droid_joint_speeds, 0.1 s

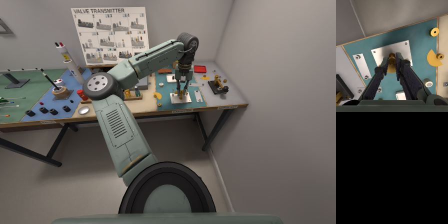R joints -40 100 79 96 -101 -100 -49, 735 -84 67, 0 0 -100, 17 99 0, 18. Torso joints 607. Base. Camera 233 -1 482, 64 -1 -76, -1 -100 0

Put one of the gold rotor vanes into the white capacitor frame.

[-0.01, -0.03, 0.02, 0.03, 0.03, 0.02, -0.01, 1.00, 0.000, 0.000, 0.000, 0.00]
